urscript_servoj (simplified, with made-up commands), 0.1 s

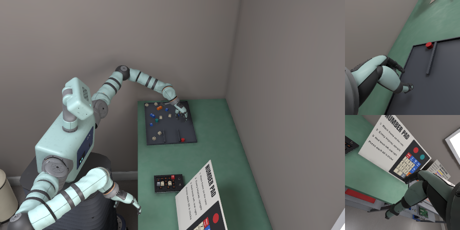R joints 78 104 -43 136 -120 89 -146, 420 -281 224, 0 0 -100, 100 0 0, 81, tips 13 -10 103, 18 89 104, 3 90 105. L joints 38 103 -47 92 -68 36 146, 502 507 60, 6 -3 -100, -96 27 -6, 22, tips 13 -15 104, 13 -63 106, 5 -36 62. Torso joints 202. Camera 722 -985 1331, -14 76 -63, 98 21 3
right: servoj([1.3618, 1.8077, -0.7452, 2.3686, -2.0897, 1.5503, -2.5543])
right: rq_move(0)
right: set_thumb([0.013, -0.010, 0.103])
right: set_index([0.018, 0.089, 0.104])
right: set_middle([0.003, 0.090, 0.105])
left: servoj([0.6613, 1.8017, -0.8236, 1.6056, -1.1866, 0.6276, 2.5408])
left: rq_move(185)
left: set_thumb([0.013, -0.015, 0.104])
left: set_index([0.013, -0.063, 0.106])
left: set_middle([0.005, -0.036, 0.062])
set_torso([0.202])

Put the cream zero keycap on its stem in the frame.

right: servoj([1.3623, 1.8060, -0.7458, 2.3681, -2.0919, 1.5526, -2.5548])
left: servoj([0.6040, 1.8205, -0.8261, 1.4731, -1.0735, 0.6270, 2.4699])
left: set_thumb([0.013, -0.016, 0.104])
left: set_middle([0.005, -0.037, 0.062])
